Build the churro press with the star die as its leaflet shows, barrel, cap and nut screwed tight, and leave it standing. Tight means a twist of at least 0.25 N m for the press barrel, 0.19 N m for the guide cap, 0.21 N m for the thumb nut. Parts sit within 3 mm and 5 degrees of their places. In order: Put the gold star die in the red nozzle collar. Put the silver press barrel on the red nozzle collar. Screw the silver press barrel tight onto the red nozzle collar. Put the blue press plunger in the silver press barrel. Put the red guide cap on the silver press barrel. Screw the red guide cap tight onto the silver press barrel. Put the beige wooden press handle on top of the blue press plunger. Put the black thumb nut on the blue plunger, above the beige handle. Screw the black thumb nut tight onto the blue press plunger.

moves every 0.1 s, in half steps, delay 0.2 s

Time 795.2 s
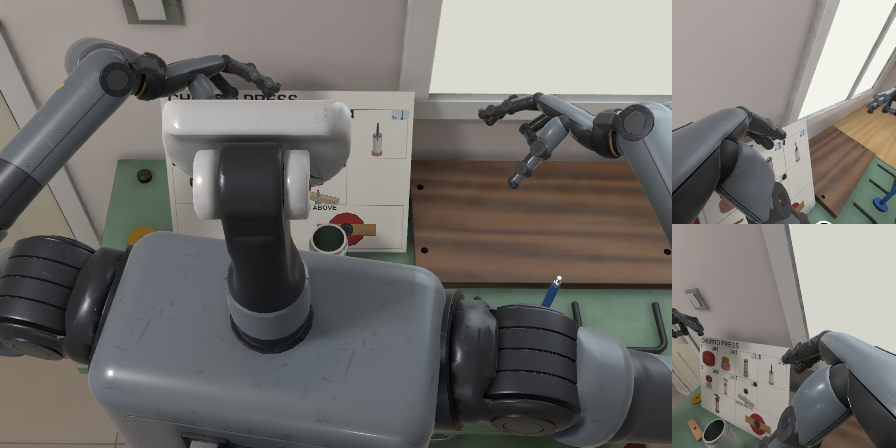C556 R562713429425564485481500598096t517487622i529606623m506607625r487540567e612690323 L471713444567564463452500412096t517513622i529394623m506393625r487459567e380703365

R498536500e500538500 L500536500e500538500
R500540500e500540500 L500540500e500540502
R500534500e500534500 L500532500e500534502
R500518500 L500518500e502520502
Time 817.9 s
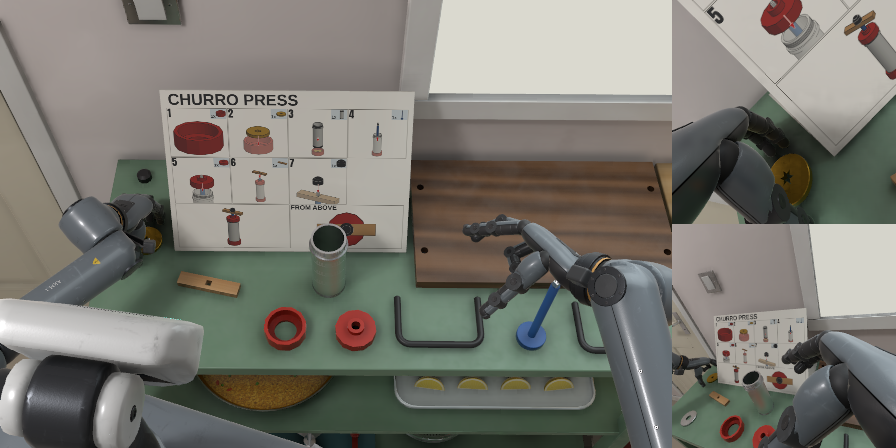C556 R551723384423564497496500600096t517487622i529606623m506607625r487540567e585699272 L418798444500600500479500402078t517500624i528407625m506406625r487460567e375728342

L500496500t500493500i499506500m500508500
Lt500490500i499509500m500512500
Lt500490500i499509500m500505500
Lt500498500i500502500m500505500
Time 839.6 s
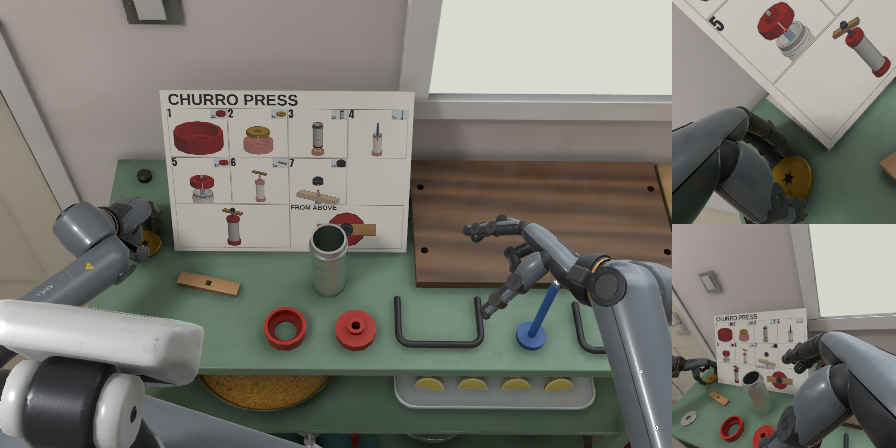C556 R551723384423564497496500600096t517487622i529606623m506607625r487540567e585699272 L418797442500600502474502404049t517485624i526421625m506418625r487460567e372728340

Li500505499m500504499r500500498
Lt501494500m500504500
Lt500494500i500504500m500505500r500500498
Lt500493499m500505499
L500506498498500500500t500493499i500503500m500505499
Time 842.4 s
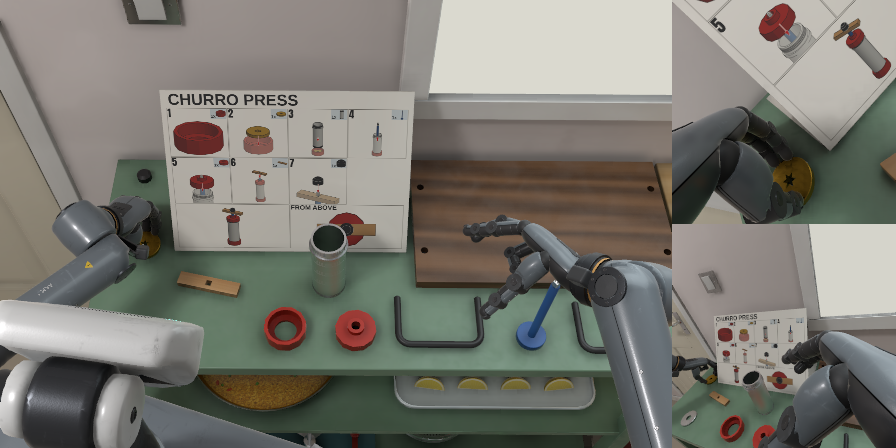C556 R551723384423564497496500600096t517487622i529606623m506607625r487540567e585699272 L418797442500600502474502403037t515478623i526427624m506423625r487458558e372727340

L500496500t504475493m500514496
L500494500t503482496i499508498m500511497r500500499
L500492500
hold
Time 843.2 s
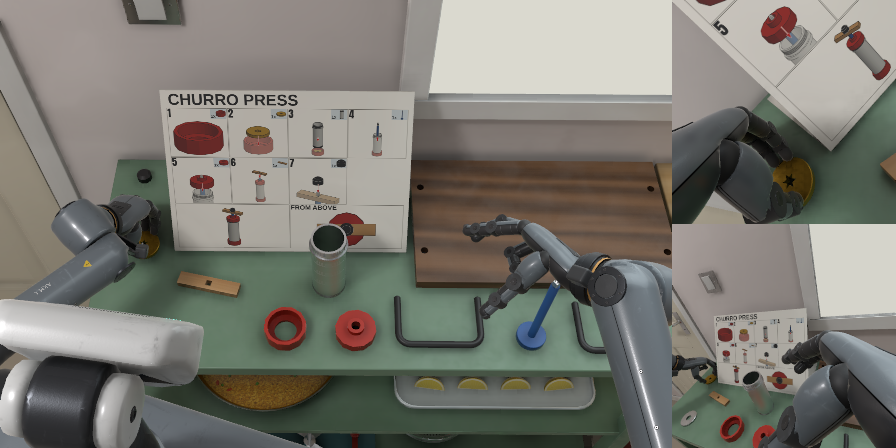C556 R551722384423564497496500600096t517487622i529606623m506607625r487540567e585699272 L418796442500600501474501403037t515479623i526427624m506423625r486457556e371727340

L508474472500510500500
L518478459498518500500t503478494i499510498m500512496
L536482448498524500500t504475493i499511498m500513496
L555486442498530500500t504472491i499513497m500515495
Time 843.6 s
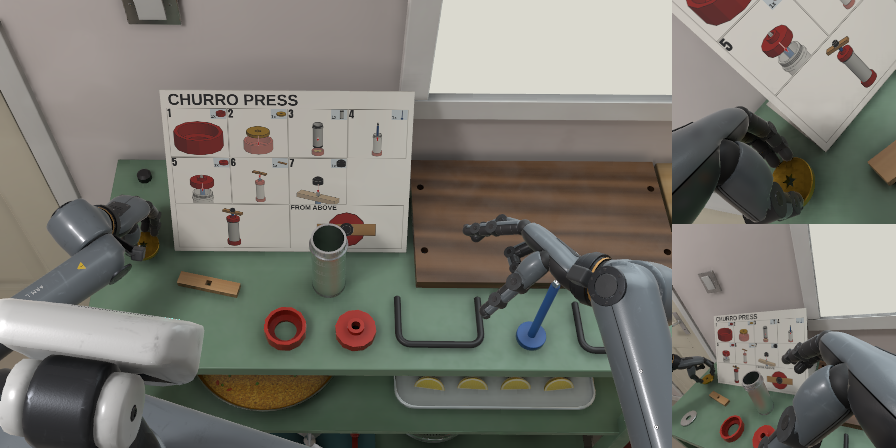C556 R551723384423564497496500600096t517487622i529606623m506607625r487540567e585699272 L420791436500600501467501406037t515479623i526427624m506423625r486457556e367725337

L574490443498538500500
L585492448498546500500
L590494453498546500500
L592496457498544498500
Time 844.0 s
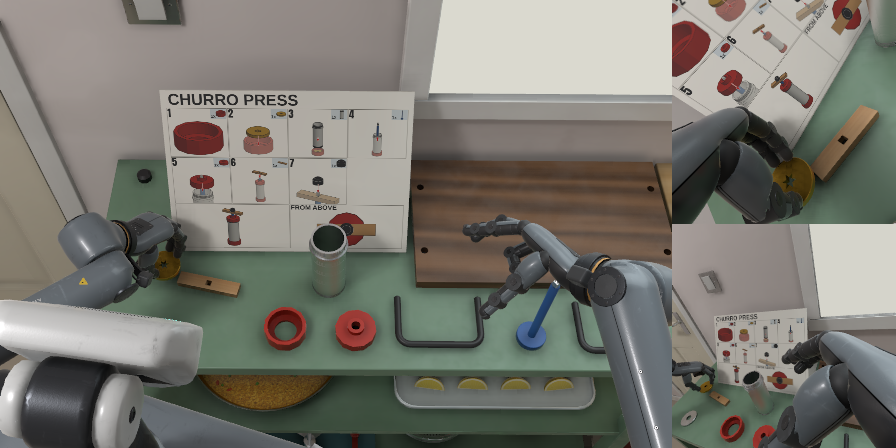C556 R551722384423564497496500600096t517487622i529606623m506607625r487540567e585699272 L435788424500600500442500419037t515478623i526427624m506423625r486457556e364722337

L594496456500542498500
L594494456500542500500
L592494457500544500500
L590496457500544498500
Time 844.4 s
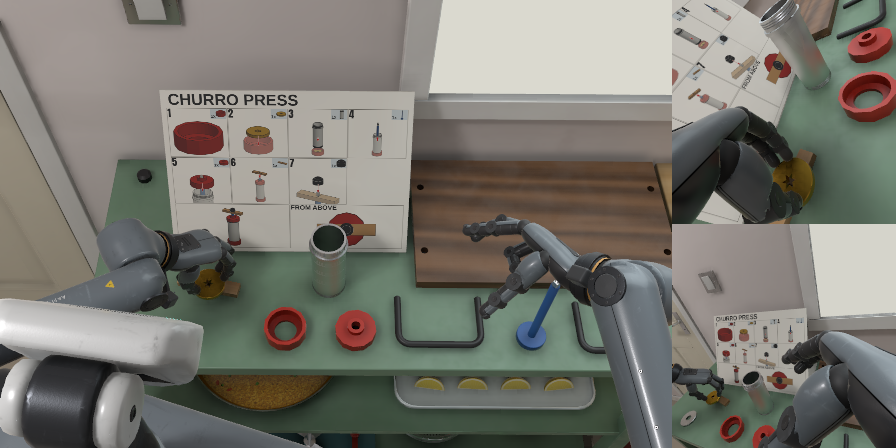C556 R551723384423564497496500600096t517487622i529606623m506607625r487540567e585699272 L455788414499600500419500441037t515478623i526427624m506423625r486457556e368722344

L583498460498540498500
L569498466498534500500
L558498470500524500500
L550500472500514498500
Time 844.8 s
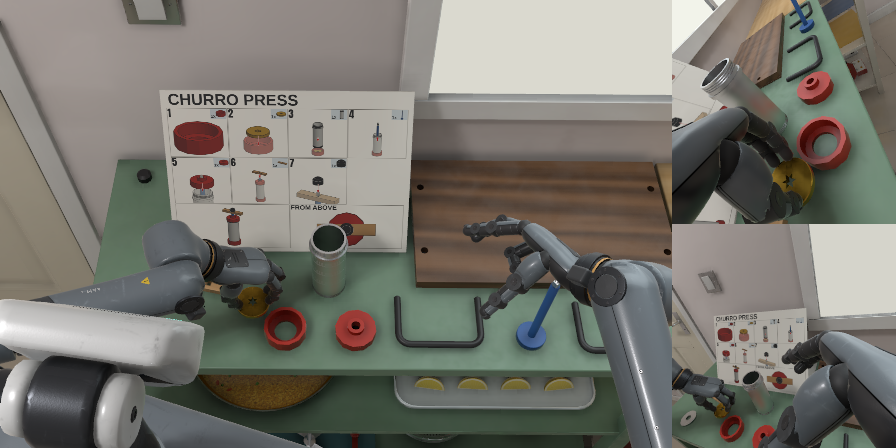C556 R551723384423564497496500600096t517487622i529606623m506607625r487540567e585699272 L473788405499600500405499468037t515478623i526427624m506423625r486457556e375722353

L542504473500510498500
L535504478500510500500
L522502486500506500500
L507500495
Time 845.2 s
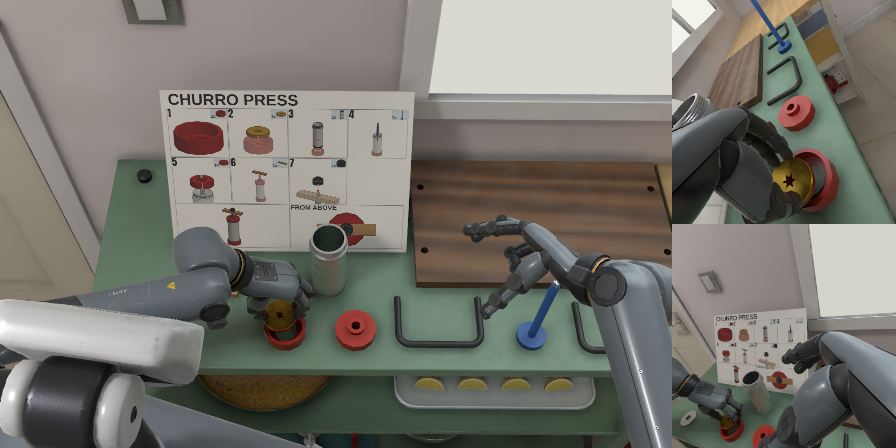C556 R551723384423564497496500600096t517487622i529606623m506607625r487540567e585699272 L483788400500600500402500478037t515478623i526427624m506423625r486457556e381724356

hold
hold
hold
L497500496
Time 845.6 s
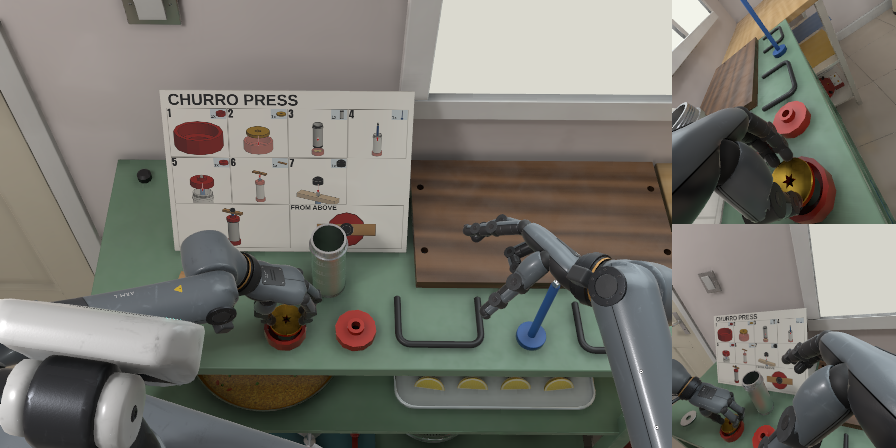C556 R551723384423564497496500600096t517487622i529606623m506607625r487540567e585699272 L483788399500600500402500479037t515478623i526427624m506423625r486457556e381725356

L495500493
L495502495
L497506496
L500508498
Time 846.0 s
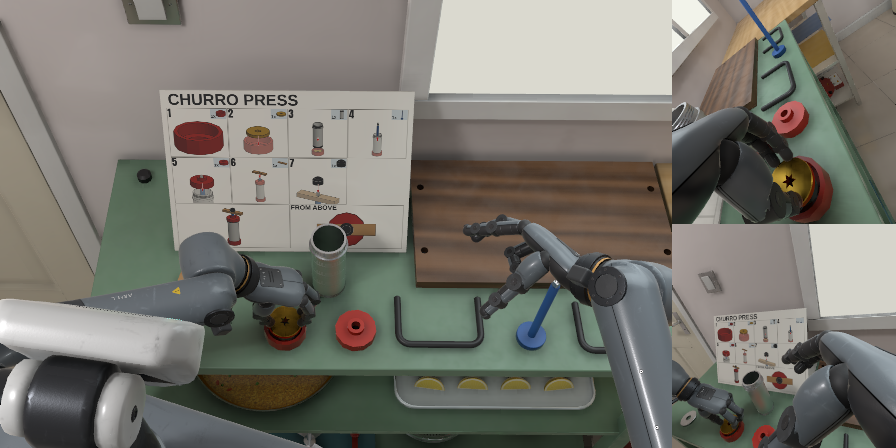C556 R551723384423564497496500600096t517487622i529606623m506607625r487540567e585699272 L483789398500600500402500478037t514478623i526427624m506423625r486457556e381725355

L500508500
L500506500
hold
hold
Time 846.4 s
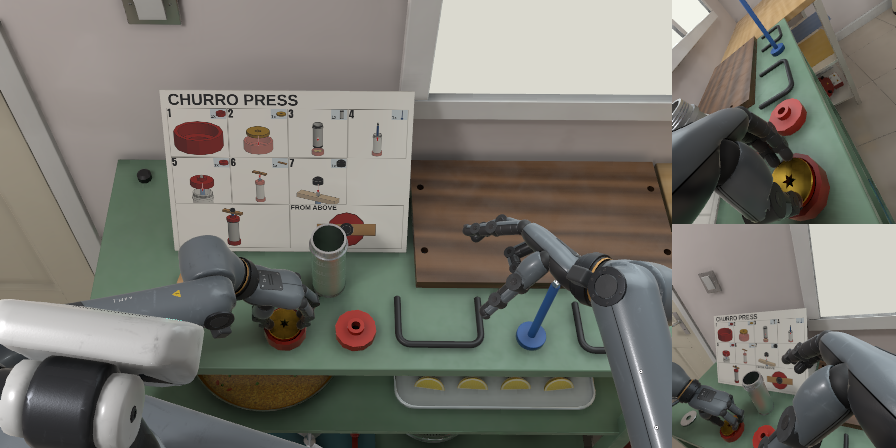C556 R551723384423564497496500600096t517487622i529606623m506607625r487540567e585699272 L483791398500600500402500478037t514478623i526427624m506423625r486457556e381725355

hold
L500494500
L500490500
hold
L500496500
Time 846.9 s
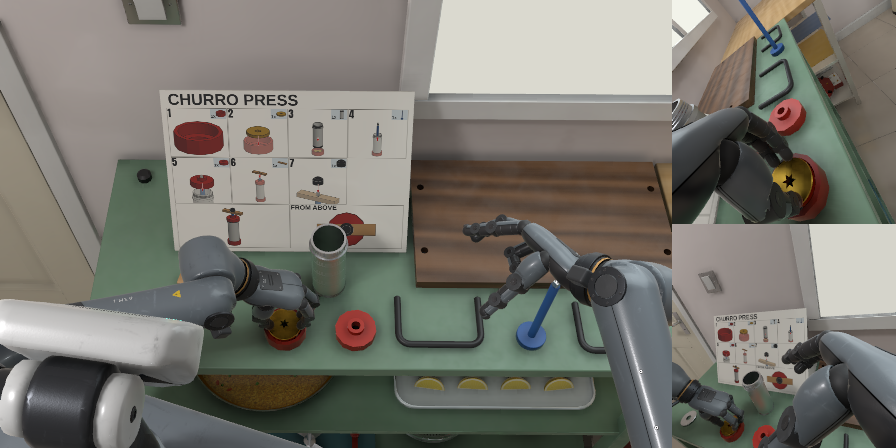C556 R551723384423564497496500600096t517487622i529606623m506607625r487540567e585699272 L483790398500600500402500478037t514478623i526427624m506423625r486457556e381725355

hold
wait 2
L502502500
L502504500
L502506500
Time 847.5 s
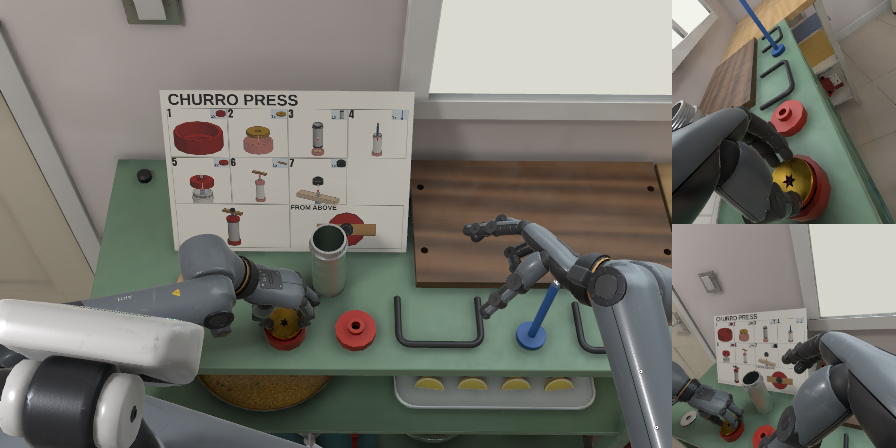C556 R551723384423564497496500600096t517487622i529606623m506607625r487540567e585699272 L483790398500600500402500478037t514478623i526427624m506423625r486457556e381725355

L500506500
hold
hold
hold
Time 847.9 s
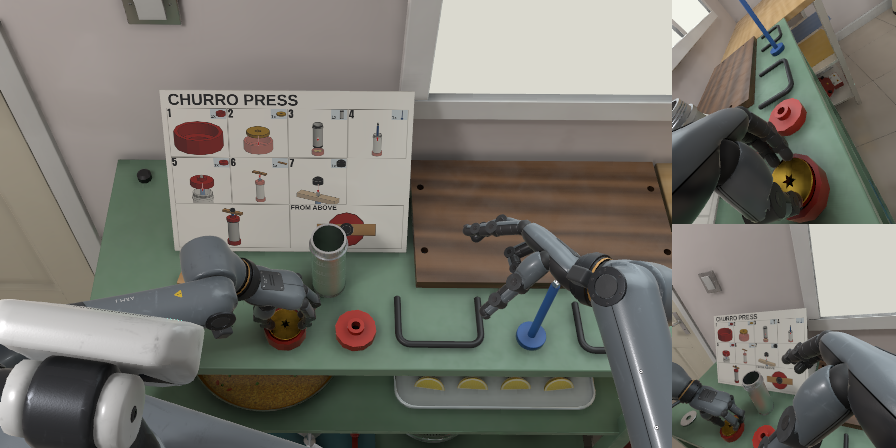C556 R551723384423564497496500600096t517487622i529606623m506607625r487540567e585699272 L483791398500600500402500478037t514478623i526427624m506423625r486457556e381725355

R485506510507486495500t500505501i500496501m500495500 Lt504477494i499509498m500512496r500500501
R470514525515472490500 Lt503497502i501495502m500498500r500501505
R455522538518460487500t500506502i500496501m500495500 Lt502520502i502482502m500482501r500504507
R447526545522450484500t500502501m500499500 L500498502t502529500i502475500m500476500r500502507
R443526546525446482500t500510503i500494502m500496501r500500499 Lt500529499i502479499r500500506
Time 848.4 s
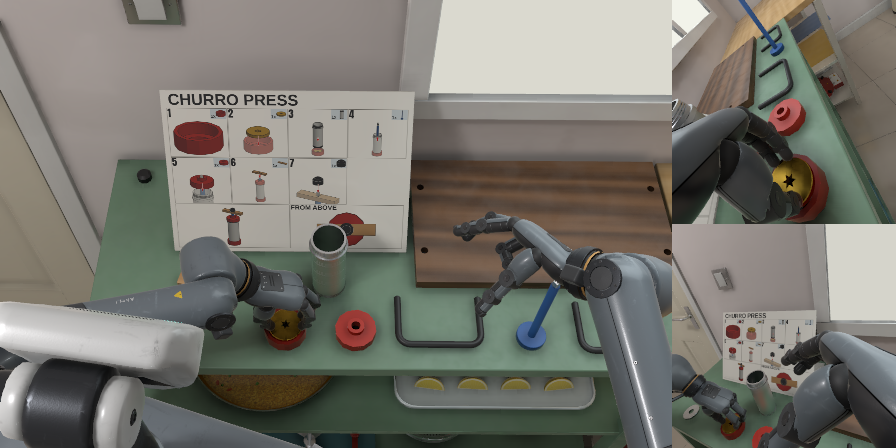C556 R547725387428568491482494598095t517491623i529602625m506603625r487540567e584704281 L483791398500600500402500478037t516477624i526425625m506422625r487458559e381725355

R442526544527448481500t500499500i500497500m500498500r500499500 L498498500i501487498r500500504
R442528544525448482500t500505501i500496501m500496500r500500499 Lt500506499
R442526542525448482500t500518502i499491501m500490500r500500498 L500494498
R442526542525448482500t500501500i500501500m500499500r500501500 L498472500
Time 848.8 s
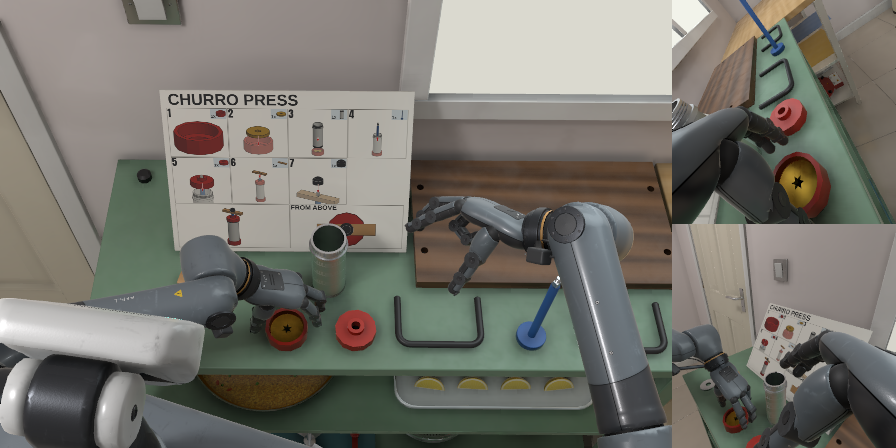C556 R535731397444580479444481581086t517496624i528597626m506599625r487540566e579709303 L483790398500600500402500478091t517507623i528400625m506399625r487460566e381725355

R442528542525448482500t500510501i500496500m500495500r500500499 L494452503498498498500
R440526542525448482500t500488497i501506498m500506499r500500502 L481458507488480488500
R440526542527448481500t500491498m500504500 L467476509476458478500
R442526540527448481500t500490498 L463488510469446471500
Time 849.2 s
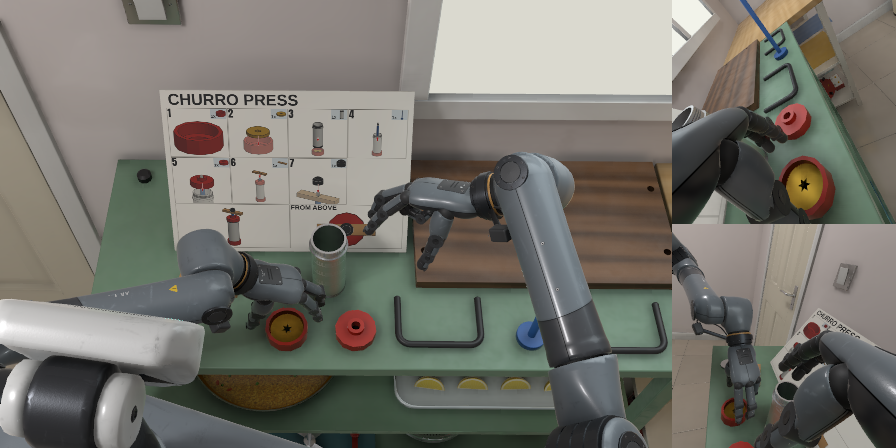C556 R523738406464590476415479547073t517504626i528594626m506594625r487540565e569708323 L482784399502600498403501476093t517508623i529399624m506399625r487460567e378723354

R441526538525446482500 L463494510466442467500
R445526535525448482500 L463500508464442465500
R453526532525448482500 L463500508464442465500
R462522526526452484500 L465502508466440467500
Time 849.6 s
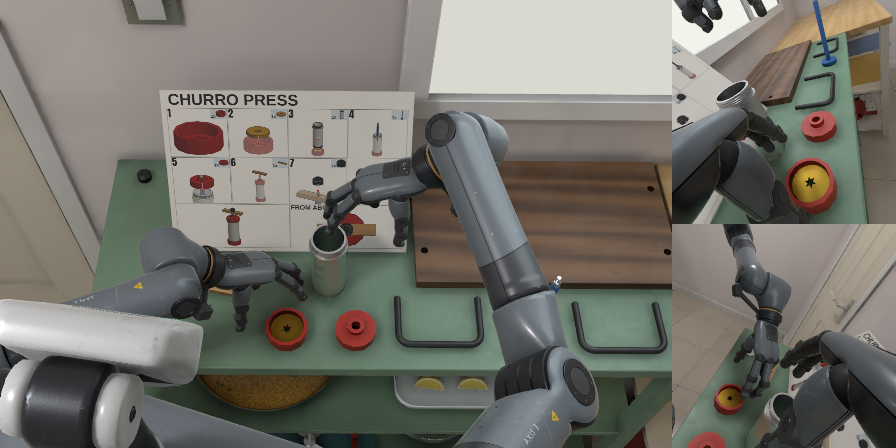C556 R511744415485598484401486506088t517495624i528599625m506599625r487540567e556703339 L475781400529594481422511438093t517508623i529399624m506399625r487460567e371726340

R467518522522458486500 L466504505467442469500
R473522519515474490500 L470506503469448473500
R475526518505490495500 L474510502476456478500
R484532513502498500500 L482524503486474486500
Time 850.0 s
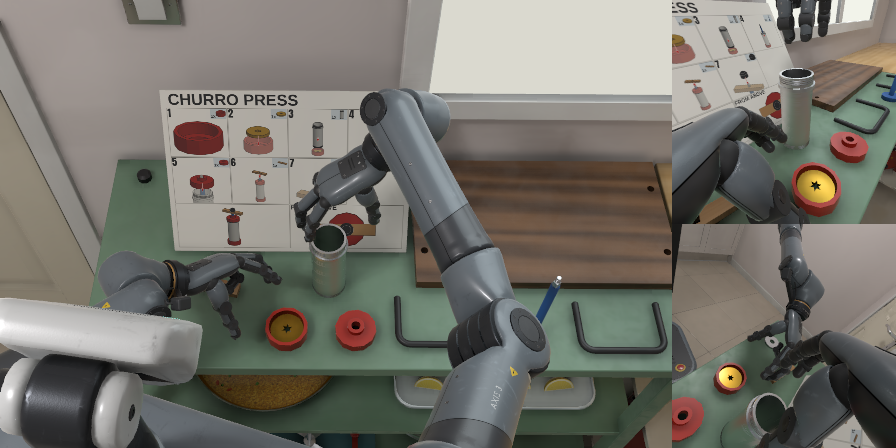C556 R503749421499600499404499471088t517495624i528599625m506599625r487540567e545699348 L468781402560577477459505409093t517508623i529399624m506399625r487460567e371731322

R493534505 L487536504
R498524502 L492526503
hold
hold
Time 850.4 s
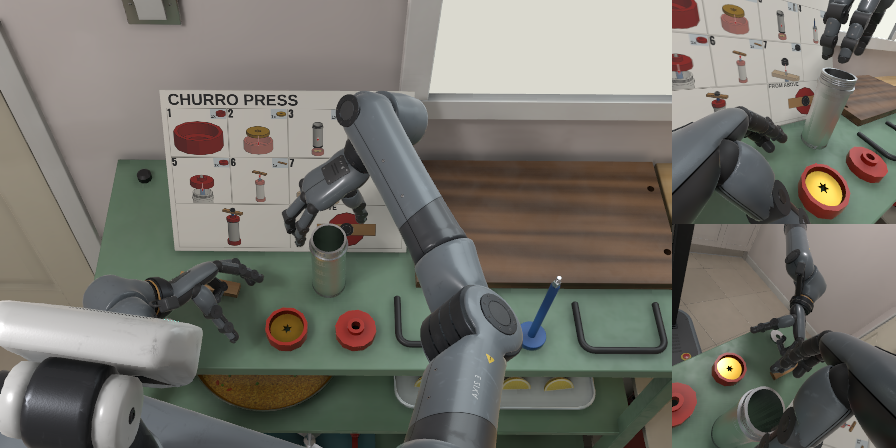C556 R500756423500600500405500469088t517495624i528599625m506599625r487540567e540699349 L465786403570569481474499403093t517508623i529399624m506399625r487460567e373733318

hold
hold
R500514498
R497526496
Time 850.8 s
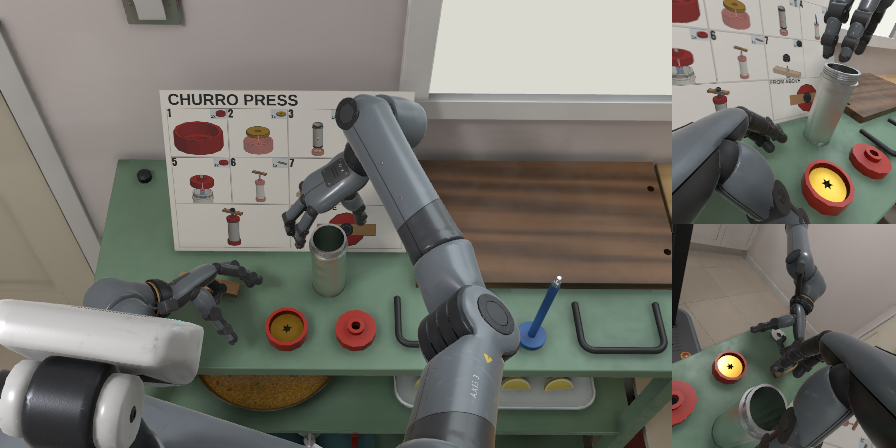C556 R500756423500600500405500469088t517495624i528599625m506599625r487540567e540699349 L465786403570569481474500403093t517508623i529399624m506399625r487460567e373733318

R497534496
R498536498
R500524500
hold
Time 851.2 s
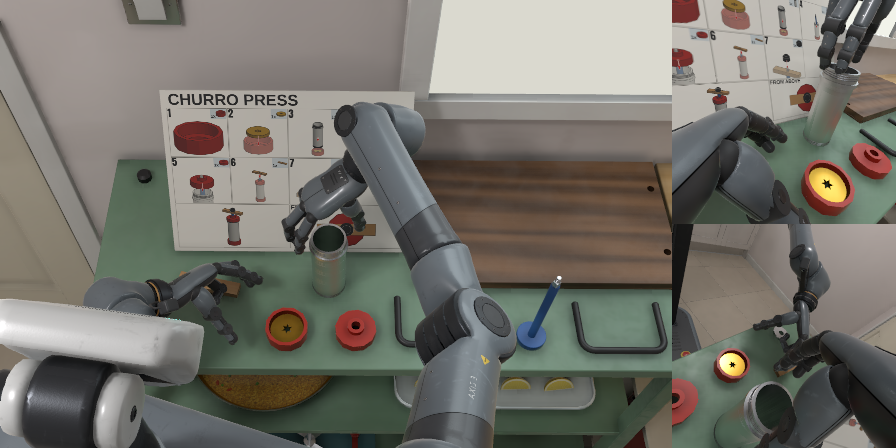C556 R499762423500600500405500469088t517495624i528599625m506599625r487540567e538701349 L465786403570569481474500403093t517508623i529399624m506399625r487460567e373733318

hold
hold
Rt500505500i499494500m500495500
Rt500511500i499488500m500490500
Rt500512500i499488500m500489500
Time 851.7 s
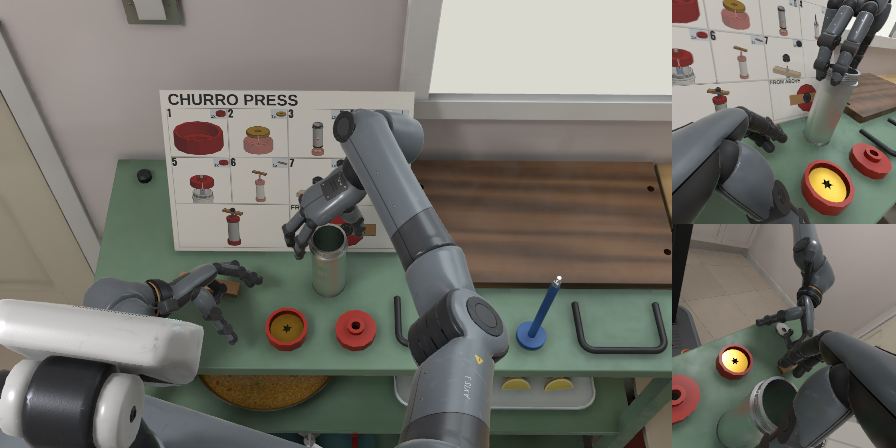C556 R499764423500600500405500469088t517495624i528599625m506599625r487540567e538701349 L465786403570569481474500403093t517508623i529399624m506399625r487460567e373733318

Rt500511500i499488500m500489500
Rt500511500i499488500m500488500
Rt500510500i499495500m500489500
Rt500498500i500495500m500495500
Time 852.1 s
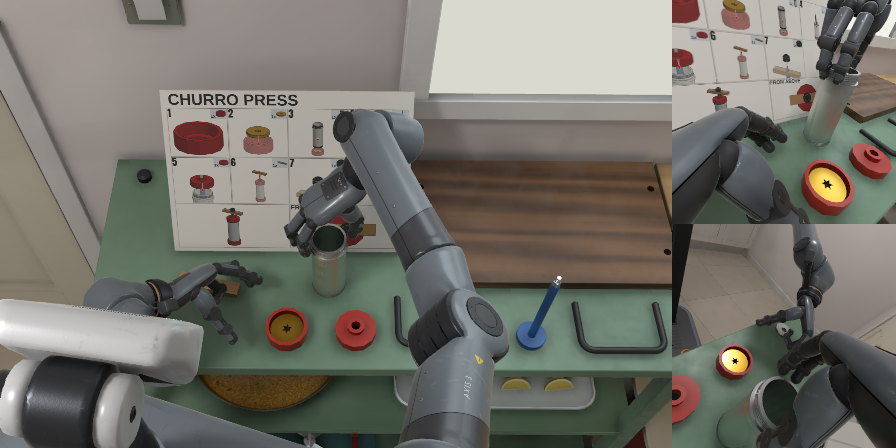C556 R499764423500600500405500469061t517508624i527584625m506586625r487540567e538701349 L465786403570569481474500403093t517508623i529399624m506399625r487460567e373733318

Rt500501500i500498500m500499499
Rt500510499i500494499m500495498r500500498
Rt501520498i499492499m500492498r500500497
Rt501522497i499491499m500491498
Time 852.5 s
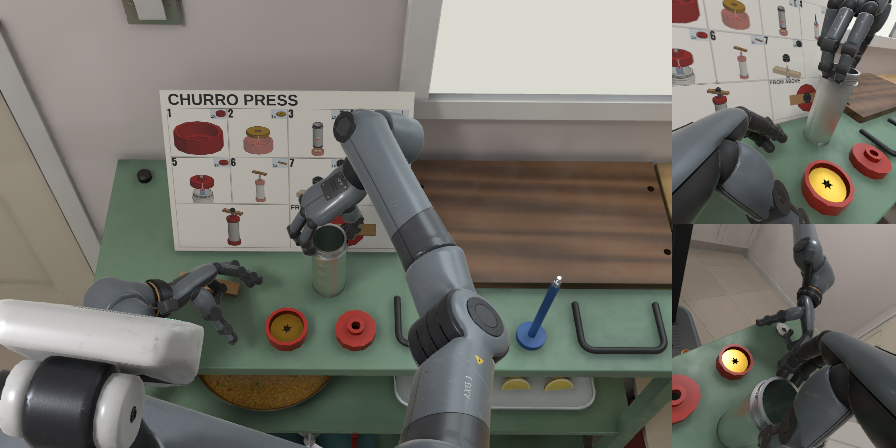C556 R499764423500600500405500469053t517510624i526579625m506580624r487540567e538701349 L465786403570569481474500403093t517508623i529399624m506399625r487460567e373733318

Rt502523497i499489499m500489498r500500497
Ri499488499r500500497
hold
Rr500500497
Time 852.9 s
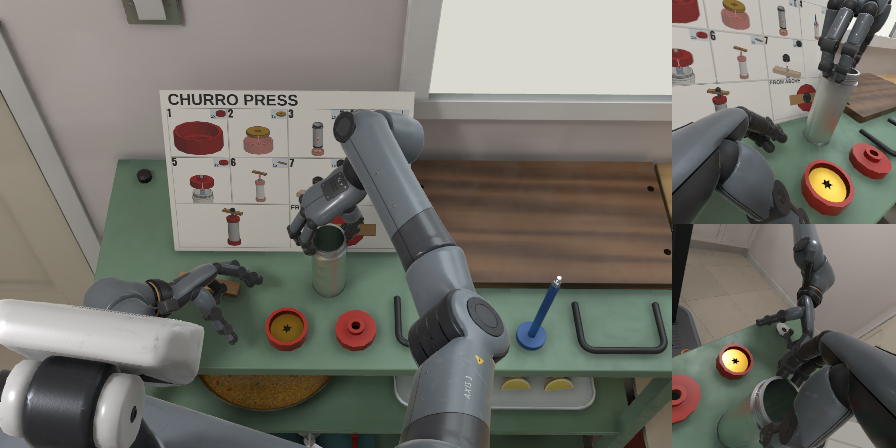C556 R500764423500600500405500469050t517512624i526578625m506579624r487540563e538701349 L465786403570569481474500403093t517508623i529399624m506399625r487460567e373733318

R500486498
R499462496e522492500
R490448475500492500500r500501497
R476448441500476500500
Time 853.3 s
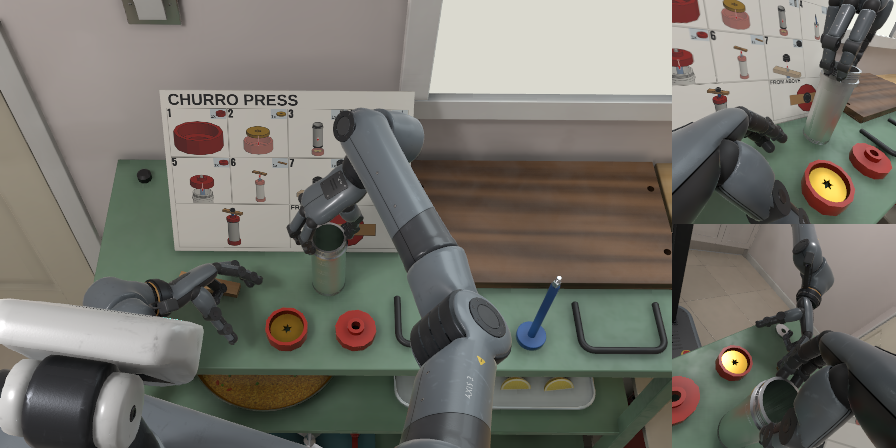C556 R499761422500600500405500469050t517512624i526578625m506579625r487540560e540701349 L465786403570569481474500403093t517508623i529399624m506399625r487460567e373733318

R463456413500464500500
R456462406500458500500
R447478422498458500500i499489498r500501499
R437498449498464500500
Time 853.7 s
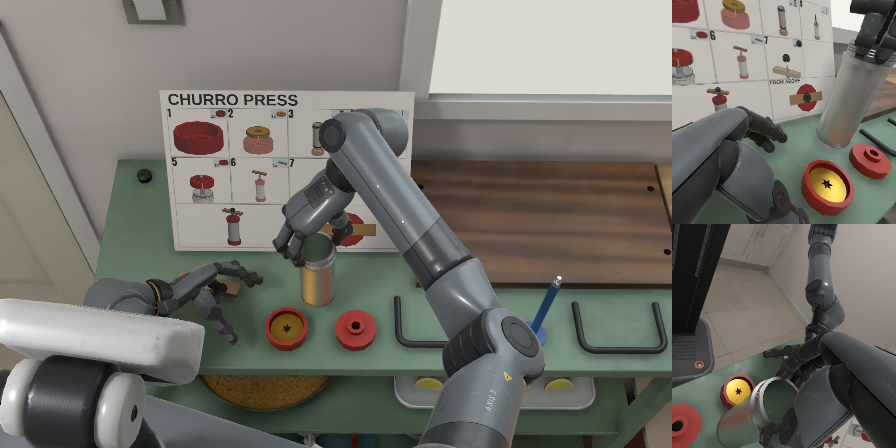C556 R492751406500600501415501447050t517512624i526578625m506579625r487541557e549705343 L465786403570569481474500403093t517508623i529399624m506399625r487460567e373733318

R445516475498476500500
R470530493
R491530497
R500516498
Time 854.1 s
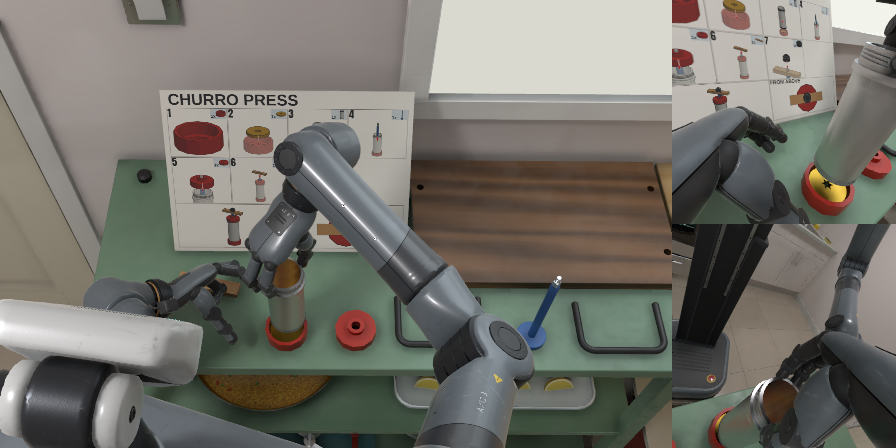C556 R482754399500600500426501433050t517512624i526578625m506579625r486542557e544707344 L464786403570569481474500403093t517508623i529399624m506399625r487460567e373733318

hold
hold
hold
hold
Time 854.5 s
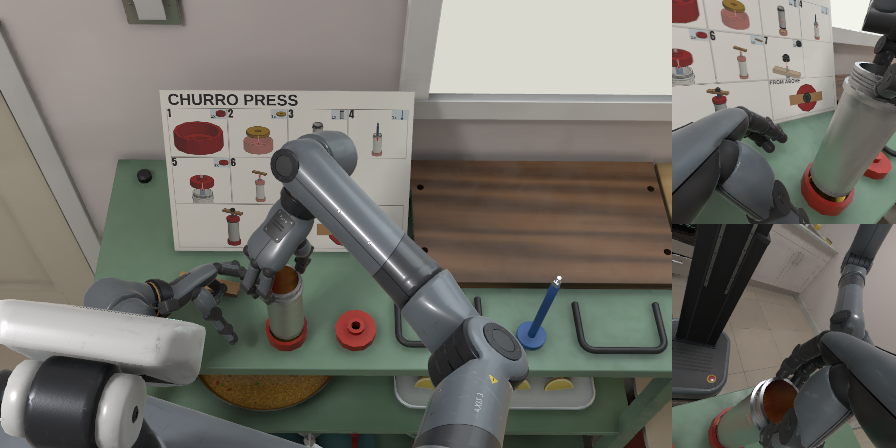C556 R482756399500600500426500433050t517512624i526578625m506579625r486542557e543707343 L465786403570569481474500403093t517508623i529399624m506399625r487460567e373733318

hold
R500502498
R500506498
R498508498
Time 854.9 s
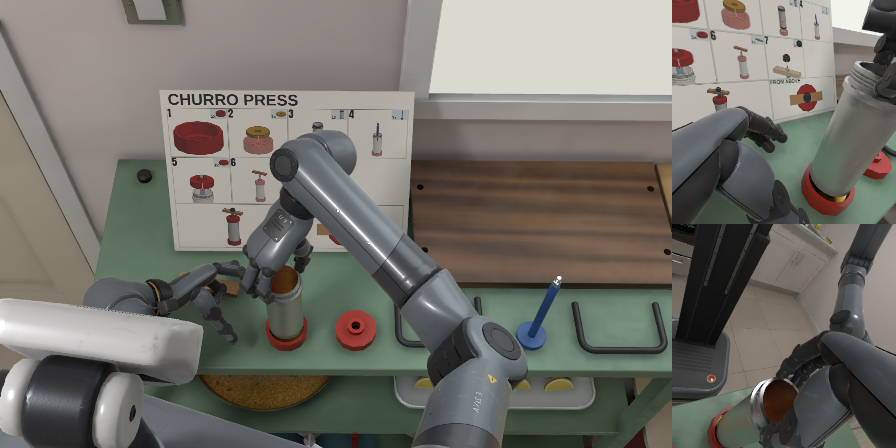C556 R482757399500600500426500433050t517512624i526578625m506579625r486542557e543707343 L465786403570569481474500403093t517508623i529399624m506399625r487460567e373733318

R498508498
R500508498
R502508500
R500498500
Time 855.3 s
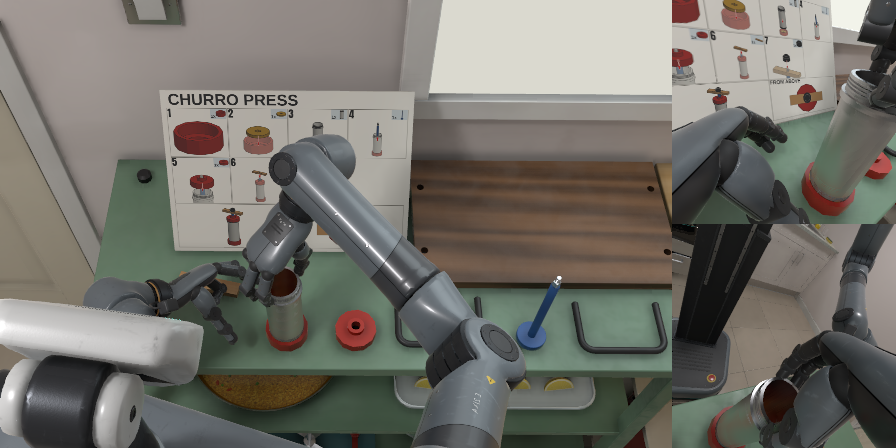C556 R482759399500600500426500433050t517512624i526578625m506579625r486542557e543708343 L465786403570569481474500403093t517508623i529399624m506399625r487460567e373733318

hold
hold
hold
hold
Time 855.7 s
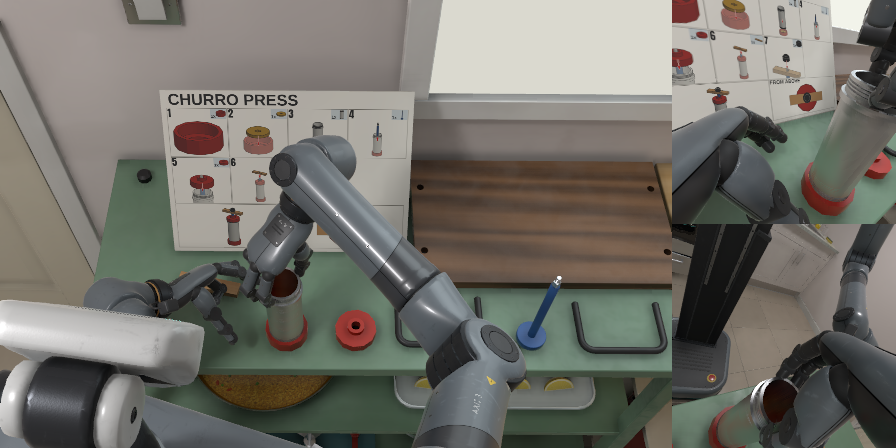C556 R482758399500600500426500433050t517512624i526578625m506579625r486542557e543708343 L465786403570569481474500403093t517508623i529399624m506399625r487460567e373733318

hold
R500500500500510500500
R500502500500524500500
R500502500500556500500
